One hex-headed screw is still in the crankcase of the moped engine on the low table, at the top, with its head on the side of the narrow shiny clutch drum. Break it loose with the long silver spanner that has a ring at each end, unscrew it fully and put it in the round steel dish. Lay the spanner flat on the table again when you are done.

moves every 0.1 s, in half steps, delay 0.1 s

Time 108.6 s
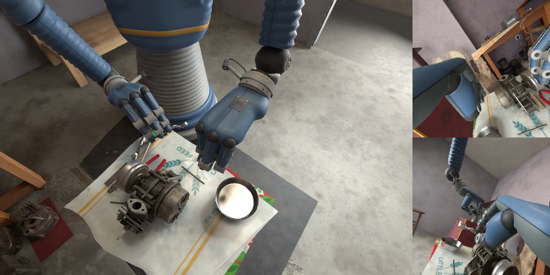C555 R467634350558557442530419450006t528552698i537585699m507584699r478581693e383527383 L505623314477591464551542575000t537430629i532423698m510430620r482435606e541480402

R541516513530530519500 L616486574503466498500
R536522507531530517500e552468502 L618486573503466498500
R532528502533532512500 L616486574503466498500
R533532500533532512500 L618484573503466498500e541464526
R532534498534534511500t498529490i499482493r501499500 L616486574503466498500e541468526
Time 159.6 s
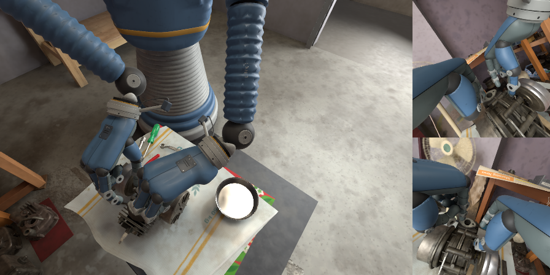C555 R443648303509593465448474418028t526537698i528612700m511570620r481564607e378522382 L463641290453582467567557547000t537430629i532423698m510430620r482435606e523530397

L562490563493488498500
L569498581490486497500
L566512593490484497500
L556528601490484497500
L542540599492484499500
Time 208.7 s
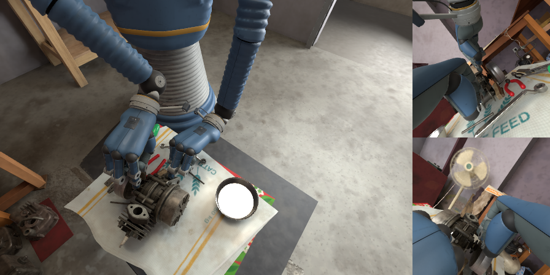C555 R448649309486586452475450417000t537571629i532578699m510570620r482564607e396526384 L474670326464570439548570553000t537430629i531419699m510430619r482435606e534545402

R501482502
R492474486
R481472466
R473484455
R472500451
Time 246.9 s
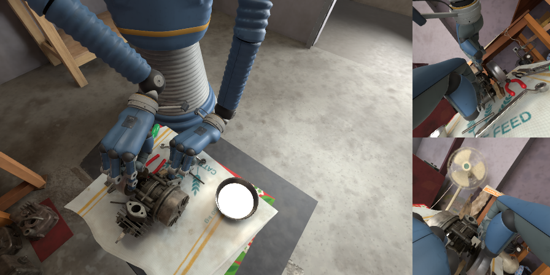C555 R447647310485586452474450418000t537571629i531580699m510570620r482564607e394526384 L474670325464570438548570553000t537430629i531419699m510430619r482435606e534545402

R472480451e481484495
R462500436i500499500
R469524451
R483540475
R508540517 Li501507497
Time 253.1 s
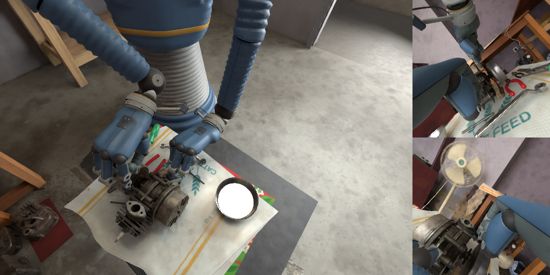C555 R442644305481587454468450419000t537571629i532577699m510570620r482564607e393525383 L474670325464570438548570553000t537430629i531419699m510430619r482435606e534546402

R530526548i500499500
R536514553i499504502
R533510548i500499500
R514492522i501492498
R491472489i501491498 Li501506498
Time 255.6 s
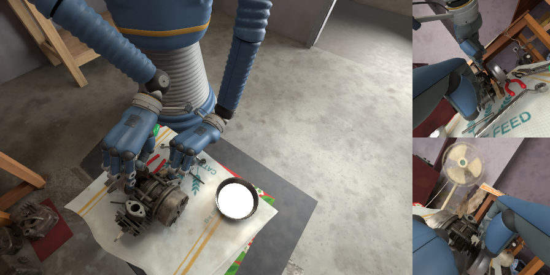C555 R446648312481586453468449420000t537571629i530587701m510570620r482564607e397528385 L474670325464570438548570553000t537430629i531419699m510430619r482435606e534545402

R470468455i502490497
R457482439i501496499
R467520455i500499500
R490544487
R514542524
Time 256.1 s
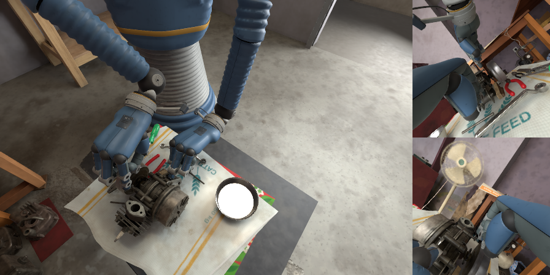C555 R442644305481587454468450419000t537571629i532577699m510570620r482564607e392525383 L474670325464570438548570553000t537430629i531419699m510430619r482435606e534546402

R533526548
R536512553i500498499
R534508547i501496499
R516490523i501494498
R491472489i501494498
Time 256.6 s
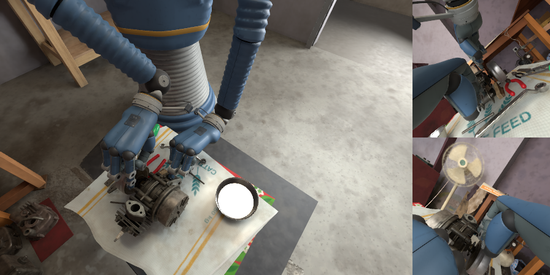C555 R446648312482586453468449420000t537571629i530584701m510570620r482564607e396528385 L474670325464570438548570553000t537430629i531419699m510430619r482435606e534546402

R468468456i502489497
R456480438i500498500
R462496448
hold
hold
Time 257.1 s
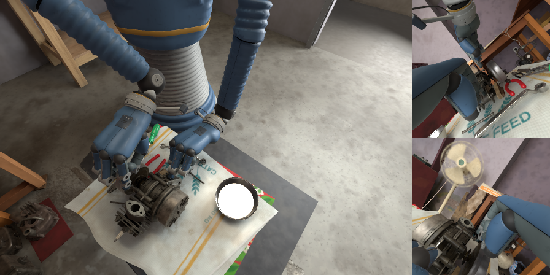C555 R442644305481587454468450419000t537570629i532577698m510570620r482564607e393524383 L474670325464570438548570553000t537430629i531419699m510430619r482435606e534546402

hold
R499504498
hold
R501516502
R506538511500502500500e511534507
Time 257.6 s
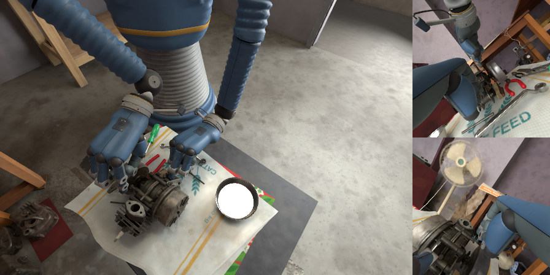C555 R441643304481587453468450419000t537570629i532577698m510570620r482564607e392524383 L474670325464570438548570553000t537430629i531419699m510430619r482435606e534546402

R514546527e522542508
R527534545
R534516550
R535512551
R523502536
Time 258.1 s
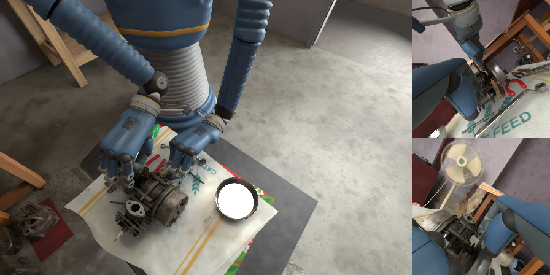C555 R445648310481586453467449421000t537571629i530584701m510570620r482564607e395529384 L474670325464570438548570553000t537430629i531419699m510430619r482435606e534546402

R503482508i501492497
R478468472i502490497
R459472441i500497499
R458500444i500501500
R475534469
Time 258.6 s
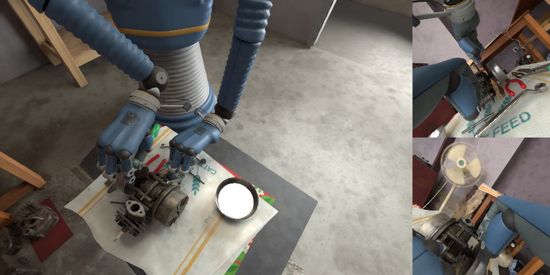C555 R443644308481586453468450420000t537570629i532576698m510570620r482564607e395525384 L474670325464570438547570553000t537430629i531419699m510430619r482435606e534546402

R505544506
R525532539i500501500
R537516550e529520508
R536512553i499500500e528516506
R527502537i500497499e512504503
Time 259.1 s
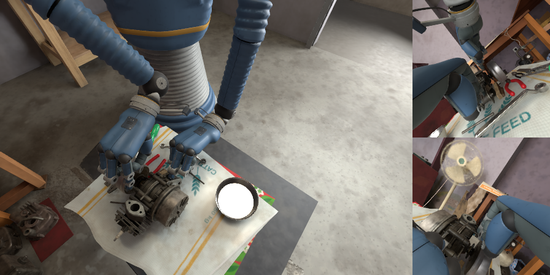C555 R444647309481586453467449421000t537570629i531582700m510570620r482564607e395528384 L474670325464570438548570553000t537430629i531419699m510430619r482435606e534545402

R505482509i501495499e495480497
R479470473i501493498e481466492
R459472441e470468491
R460500445i500499500
R477534470i500499500
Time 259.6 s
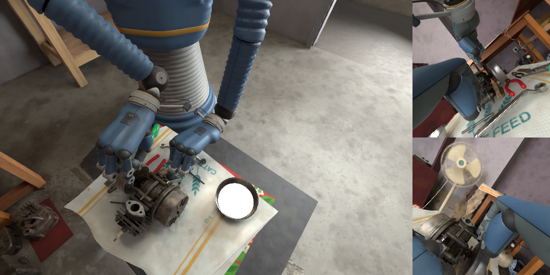C555 R443644308481586453468450420000t537571629i532577699m510570620r482564607e394526384 L474670325464570438548570553000t537430629i531419699m510430619r482435606e534546402

R503544508i500499500
R525534539
R535518551
R536510553
R527502537
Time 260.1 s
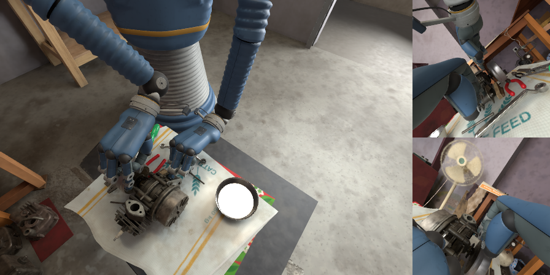C555 R444648310481586453467449421000t537571629i530584700m510570620r482564607e395529384 L474670325464570438548570553000t537430629i531419699m510430619r482435606e534545402

R506482511i501491497
R478470472i501492498
R459470441i500499500
R461500444i500501500
R478534469i500500501
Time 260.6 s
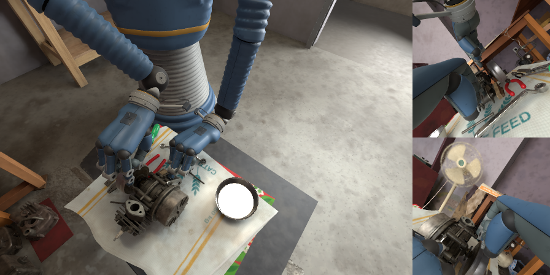C555 R443644308481586453468450420000t537571629i532575698m510570620r482564607e394525384 L474670325464570438548570553000t537430629i531419699m510430619r482435606e534546402

R505544506i500501500
R525534539i500499500
R535516551i500501500e531522507
R536512553i500498499e528516506
R526498536i501496499e517502502
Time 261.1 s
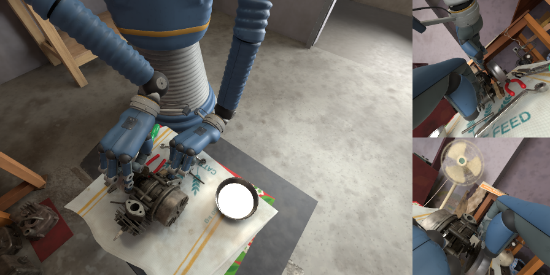C555 R444648310481586453467449420000t537571629i530587701m510570620r482564607e395529384 L474670325464570438548570553000t537430629i531419699m510430619r482435606e534546402

R506478508i501491498e495478497
R479468473i501493498e481468492
R460472442i501492498
R460502445i501497499
R477534470
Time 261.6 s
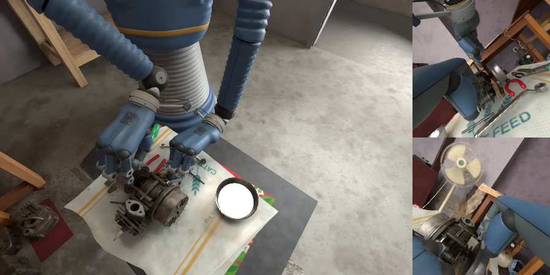C555 R443644308481586453468450420000t537571629i532578699m510570620r482564607e394525384 L474670325464570438548570553000t537430629i531419700m510430619r482435606e534546402

R503544508
R525534539
R535518551
R536512553i500499500 Li501507497
R527502537i500495499
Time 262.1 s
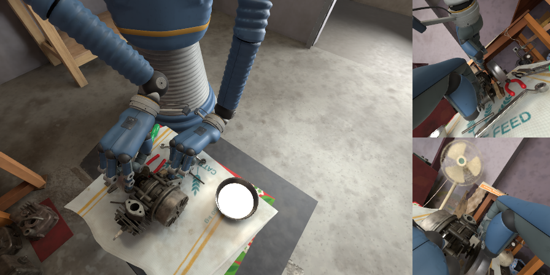C555 R444648310481586453467449421000t537571629i531583700m510570620r482564607e395529384 L474670325464570438548570553000t537430629i531419699m510430619r482435606e534545402

R506482511i501492497
R478468472
R461474444i500497499
R461500444i500501500e473496495
R478534469
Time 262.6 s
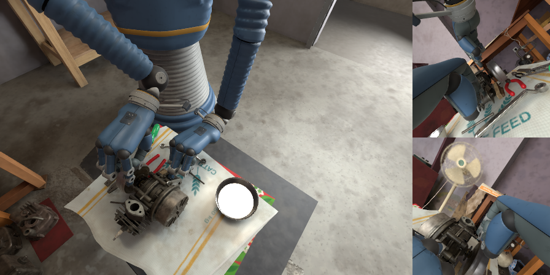C555 R443644308481586453468450420000t537570629i532576698m510570620r482564607e394525384 L474670325464570438548570553000t537430629i531419700m510430619r482435606e534546402

R503544508
R524534537i500502501
R535518551
R536512553i500499500
R527500537i501493498
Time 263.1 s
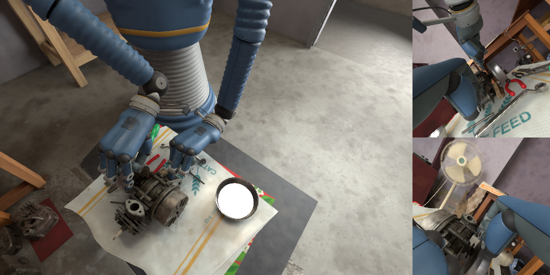C555 R444648310481586453467449420000t537571629i531585701m510570620r482564607e394529384 L474670325464570438548570553000t537430629i531419699m510430619r482435606e534546402

R505480509i501492498
R478468472i501492497
R460472442i500495498
R460502445i500499500
R478534469i500501501 Li501508497
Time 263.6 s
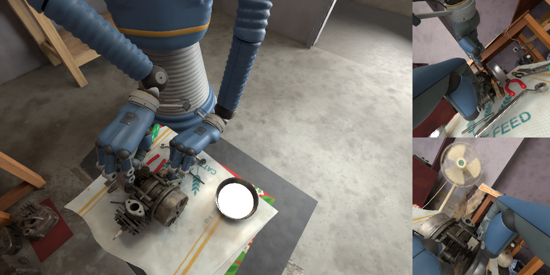C555 R443644308481586453468450420000t537570629i532576698m510570620r482564607e394525384 L474670325464570438547570553000t537430629i531419699m510430619r482435606e534546402

R503546508i500501500
R525534539e525532509
R536516553e526522507
R536510553i501493498
R526500536
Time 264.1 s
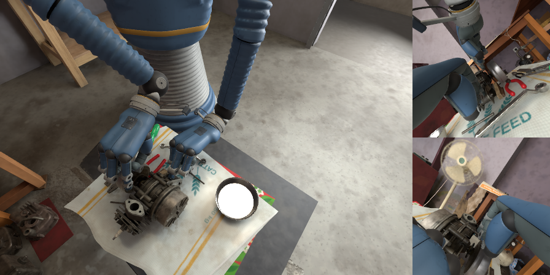C555 R444648310481586453467449420000t537571629i530586701m510570620r482564607e394529384 L474670325464570438547571553000t537430629i531419699m510430619r482435606e534546402

R506480508i502488496
R479470473i501491497
R460472442i500499500
R458500444i500501500 Li501507497
R477534470
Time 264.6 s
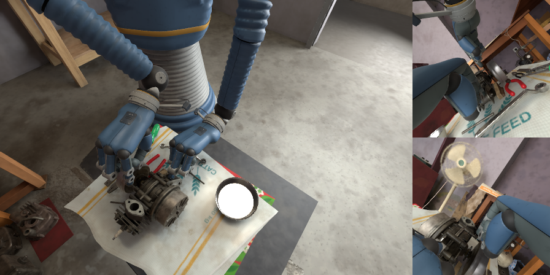C555 R443644308481586453468450420000t537570629i532576698m510570620r482564607e394525384 L474670325464570438547570553000t537430629i531419699m510430619r482435606e534546402

R503544508
R525534539i500499500
R535518551i500500501
R535510551i500501500
R526500536i501494498
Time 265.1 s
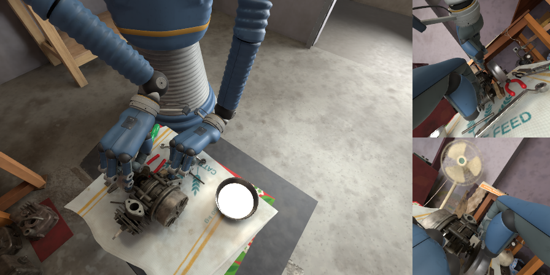C555 R444648310481586453467449420000t537571629i530585701m510570620r482564607e395529384 L474670325465570438548570553000t537430629i531419699m510430619r482435606e534546402

R506480508i501492498
R478470472i501494498e481472492
R460472442e463474491
R456488441e467488493
R469500458e485492497
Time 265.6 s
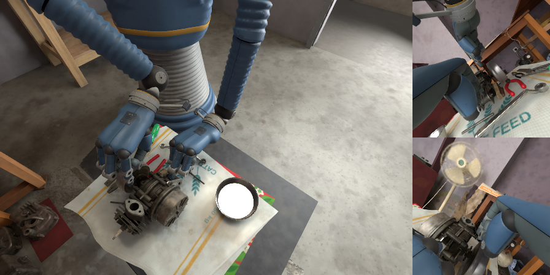C555 R443644308480586454468450420000t537571629i532576698m510570620r482564607e394525384 L474670325464570438547570553000t537430629i531419699m510430619r482435606e534546402

Re499496498 Li501507497
hold
hold
R500502500
R500506500
R505526509500504500500 Li501507497
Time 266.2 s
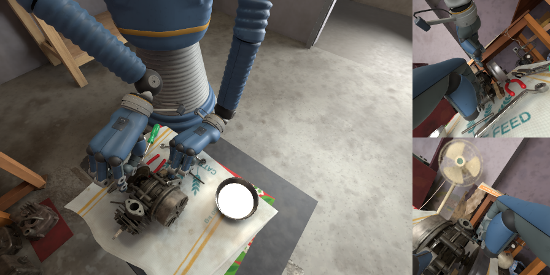C555 R440643305481587454468450420000t537571629i532576698m510570620r482564607e391524383 L474670325464570438547570553000t537430629i531419699m510430619r482435606e534546402

R510544523500506500500
R524542540500506500500
R534526552
R538512552i500501501
R533510545i501494498
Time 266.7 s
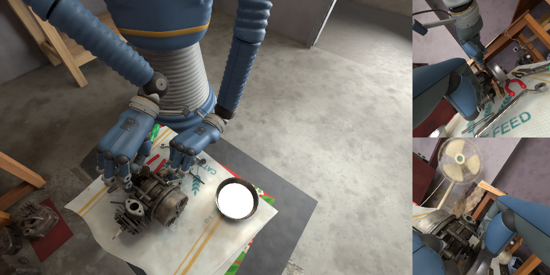C555 R443648309479586454465449421000t537571629i531583700m510570620r482564607e395529384 L474670325464570438547570553000t537430629i531419699m510430619r482435606e534546402

R513492520i502488496 Li501507497
R490472487e482472494
R468470459i502485495
R455482439i501496499 Li501507497
R465518456i500500501 Li501506497
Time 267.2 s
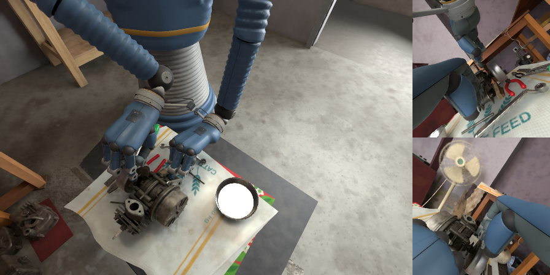C555 R445644312479586454465449421000t537571629i532574697m510570620r482564607e395527384 L474670325464570438547570553000t537430629i531419699m510430619r482435606e534546402

R489542486i500501500
R516540523i499502501
R533524545
R538512552i500501500
R537510547i501496499
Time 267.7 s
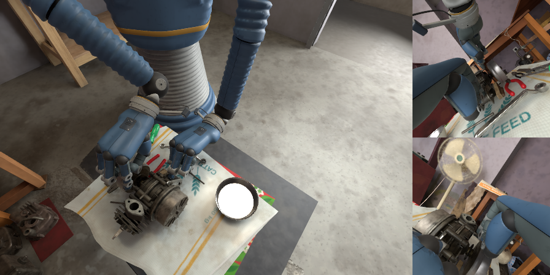C555 R442648309479586454465450421000t537570629i531581700m510570620r482564607e395529384 L474670325464570438547570553000t537430629i531419699m510430619r482435606e534546402

R517494525
R491472489i501494498
R468470456i501493498
R455482439i500499500
R467518458i500499500e483510498
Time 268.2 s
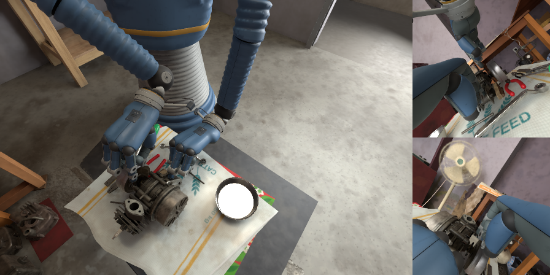C555 R445644312479586453465449421000t537571629i532576698m510570620r482564607e396527384 L474670325464570438547570553000t537430629i531419699m510430619r482435606e534546402

R489542489i500501500e504534505
R516540523e519536508
R533526545i500499500
R537512550
R534508547i501492497
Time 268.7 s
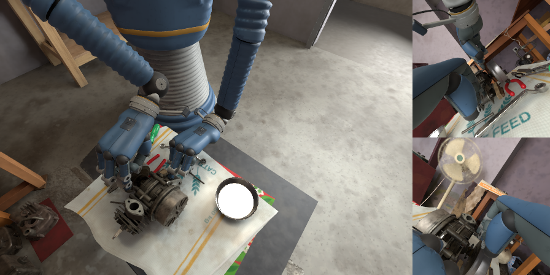C555 R443648309479586454465450421000t537571629i531582700m510570620r482564607e395530384 L474670325464570438547570553000t537430629i531419699m510430619r482435606e534546402

R516490523i502489497
R491472492i502490497
R469472458i502488496
R455484439i500499500
R467518458i499502501
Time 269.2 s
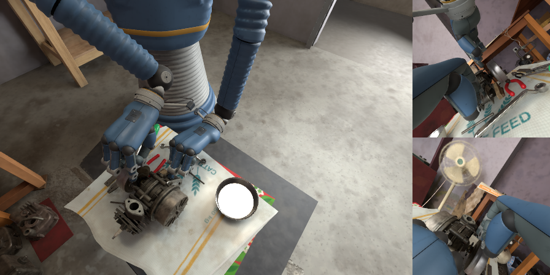C555 R445644312479586453465449421000t537571629i532575698m510570620r482564607e395527384 L474670325464570438547570553000t537430629i531419699m510430619r482435606e534546402

R489542489
R517540525
R534526547
R537512550
R536510546 L499530508
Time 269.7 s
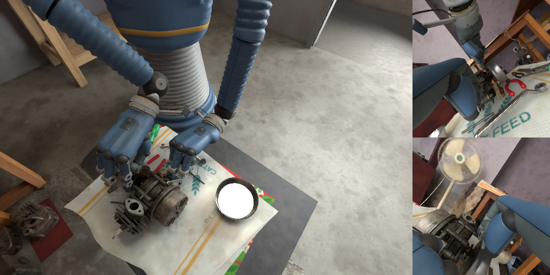C555 R442648309479586454465450421000t537570629i531582700m510570620r482564607e395529384 L474670325464570438547570553000t537430629i531419700m510430619r482435606e534546402

R516494523i501492498e507494499 Li501507497
R491472489i501493498e482476494
R468470459i501492498e467470490
R455478439i500499500
R460496450i500501500
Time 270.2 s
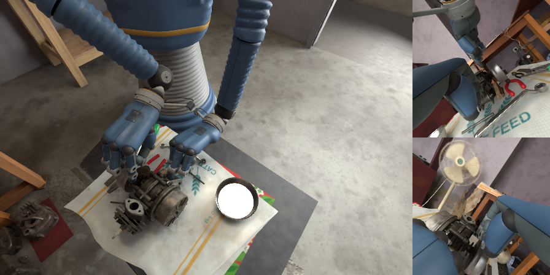C555 R445644312479586454465449421000t537570629i532576698m510570620r482564607e395527384 L474670325464570438547570553000t537430629i531419700m510430619r482435606e534546402

hold
hold
Ri500501500
hold
R499504498
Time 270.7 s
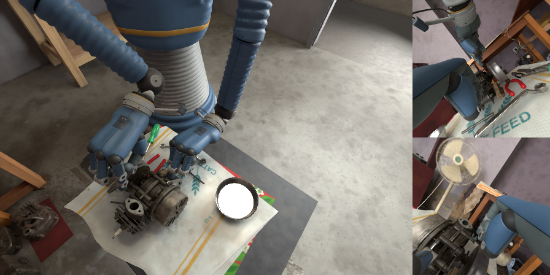C555 R440643306480587454465450421000t537570629i532577698m510570620r482564607e391525383 L474670325464570438547570553000t537430629i531419700m510430619r482435606e534546402

R502516503
R506538511500502500500
R517546528500504500500
R529536543
R537516550
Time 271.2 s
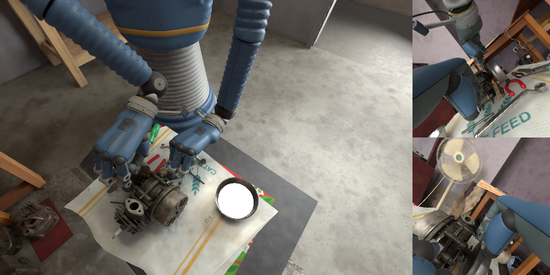C555 R441648308479587455464450421000t537570629i532577698m510570620r482564607e393529384 L474670325464570438548570553000t537430629i531419699m510430619r482435606e534546402

R540512550i499500500
R528502536i500497499
R505482509i501495499
R486466486506500498500i501494498 L496530508
R483462475511504494500
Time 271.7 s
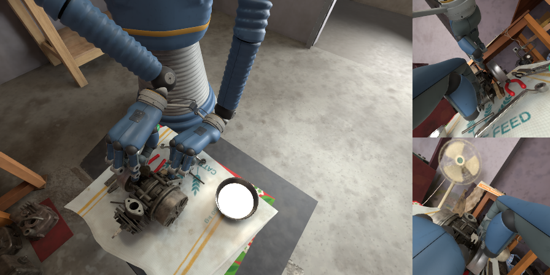C555 R446646315479586454464449422000t537570629i532577698m510570620r482564607e398530385 L474670325464570438547570553000t537430629i531419699m510430619r482435606e534546402

R487474477523508490500i500501500
R491482479533514487500 L499530508
R491480476538518483500i500499500
R490480475541520481500
R490480475542518479500i500499500e459478494
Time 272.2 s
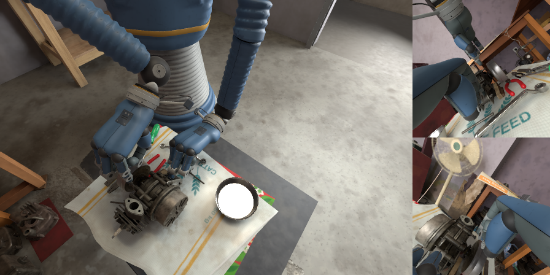C555 R444641311482594472454467418000t537571629i532577698m510570620r482564607e391521383 L474670325464570438547570553000t537430629i531419699m510430619r482435606e534546402

R490478475542518479500i500501500e463484496
R493482478538516480500e475492497
R492486481529514485500e484496500
R495492487520508490500
hold
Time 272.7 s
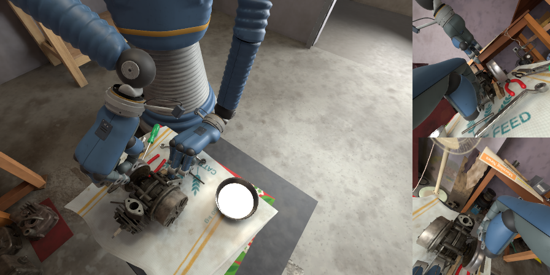C555 R443637308493600501441497419000t537570629i532577698m510570620r482564607e384518382 L474670325464570438547570553000t537430629i531419699m510430619r482435606e534545402

R498500497503502498500 Li502508497
hold
hold
Li501508497
hold
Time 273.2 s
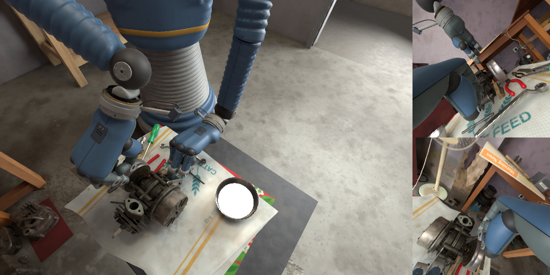C555 R443637308494600504440500420000t537570629i532577698m510570620r482564607e383518382 L474670325464570438547570553000t537430629i532419700m510430619r482435606e534546402

Rt500502506i498514504
Rt497489545i496539507
Rt492451567i495568503
Rt491422554i497563498
Rt494428520
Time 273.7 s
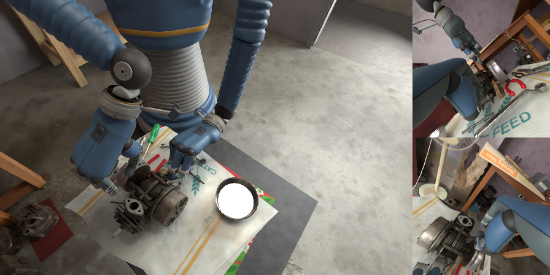C555 R443637307494600504440500420034t531540690i527629705m510570620r482564607e383518382 L474670325464570438547570553000t537430629i531419699m510430619r482435606e534546402

Rt498463499i500528493
Rt499485496
hold
hold
Rt500499500
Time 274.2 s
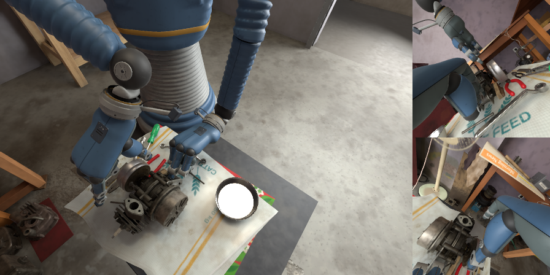C555 R443637308494600504440500420106t527483696i527660700m510570620r482564607e383518382 L474670325464570438547570553000t537430629i531419699m510430619r482435606e534546402

hold
Rt500513502i499497500
Rt500512502i499490500
Rt500513501
R497504500502500499500t500511500i500495498
